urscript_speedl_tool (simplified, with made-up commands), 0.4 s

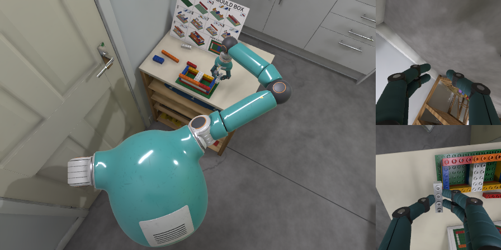R 187 961 707, -4 100 3, -84 -4 53, 9, tips 0 -13 144, 12 13 146, -12 13 146. L -422 1594 72, -8 66 -74, 85 43 29, 30, tips 0 24 146, 12 -23 147, -12 -23 147. Base. Camera 1828, 2 91 40, 100 -2 0

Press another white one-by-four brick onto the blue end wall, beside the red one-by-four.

right: speedl(in_tool([0.053, 0.051, 0.014, -0.02, 0.00, -0.08]), a=5)
right: rq_move(255)
right: set_thumb([0.000, 0.000, 0.000])
right: set_index([0.000, 0.000, 0.000])
right: set_middle([0.000, 0.000, 0.000])
left: speedl(in_tool([0.000, 0.000, 0.000, 0.00, 0.00, 0.00]), a=5)
left: rq_move(194)
left: set_thumb([0.000, 0.000, 0.000])
left: set_index([0.000, 0.000, 0.000])
left: set_middle([0.000, 0.000, 0.000])
set_base([0.000, 0.000, 0.000])
